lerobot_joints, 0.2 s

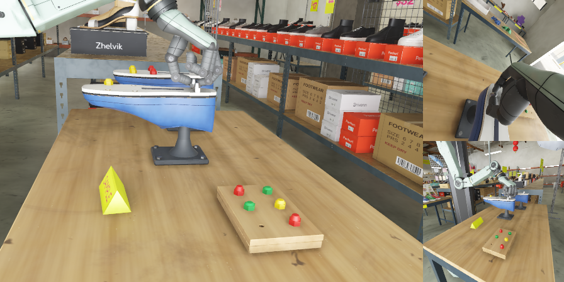R joints -80 9 106 -17 -82 26, 212 531 161, 0 0 -100, 62 78 0, 2, tips 22 40 128, 24 70 131, 8 52 79, -13 50 71. Torso joints 721. Base. Camera 932 64 297, -77 56 -29, 57 82 6
{"j1.pos": -80.3, "j2.pos": 9.3, "j3.pos": 105.7, "j4.pos": -16.9, "j5.pos": -81.9, "j6.pos": 26.5, "grip.pos": 2, "thumb_x.pos": 22.4, "thumb_y.pos": 40.5, "thumb_z.pos": 128.3, "index_x.pos": 24.3, "index_y.pos": 70.4, "index_z.pos": 130.6, "middle_x.pos": 8.2, "middle_y.pos": 52.5, "middle_z.pos": 78.9, "ring_x.pos": -13.4, "ring_y.pos": 49.6, "ring_z.pos": 71.1, "t1.pos": 721.2, "forward.pos": 0.0, "left.pos": 0.0, "turn_left.pos": 0.0}

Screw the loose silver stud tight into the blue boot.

{"j1.pos": -84.7, "j2.pos": 11.7, "j3.pos": 102.3, "j4.pos": -27.6, "j5.pos": -88.8, "j6.pos": 44.6, "grip.pos": 0, "thumb_x.pos": 23.5, "thumb_y.pos": 49.2, "thumb_z.pos": 124.2, "index_x.pos": 26.1, "index_y.pos": 60.8, "index_z.pos": 125.7, "middle_x.pos": 8.2, "middle_y.pos": 53.0, "middle_z.pos": 77.3, "ring_x.pos": -13.4, "ring_y.pos": 50.5, "ring_z.pos": 68.6, "t1.pos": 721.1, "forward.pos": 0.0, "left.pos": 0.0, "turn_left.pos": 0.0}
